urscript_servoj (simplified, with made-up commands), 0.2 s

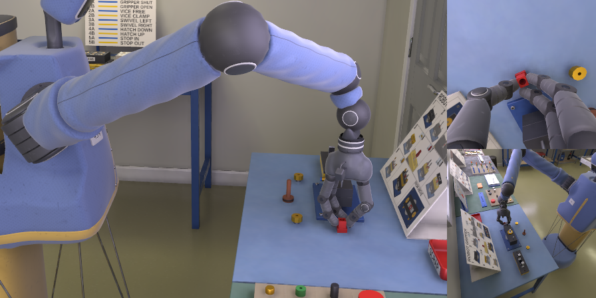R joints 123 31 -125 102 -67 23 7, 785 -192 32, 0 0 -100, -86 50 0, 4, tips 0 -15 177, 15 18 179, -15 6 176. Torso joints 506. Base. Camera 500 -1492 680, -1 94 -34, 100 1 1
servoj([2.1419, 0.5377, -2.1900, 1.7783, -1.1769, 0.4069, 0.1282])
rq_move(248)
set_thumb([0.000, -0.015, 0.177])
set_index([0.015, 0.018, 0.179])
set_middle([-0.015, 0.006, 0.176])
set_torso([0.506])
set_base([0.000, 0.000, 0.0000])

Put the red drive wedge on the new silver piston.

rq_move(255)
set_thumb([0.000, -0.009, 0.174])
set_index([0.015, 0.009, 0.176])
set_middle([-0.015, 0.007, 0.176])
set_base([0.000, 0.000, -0.0003])
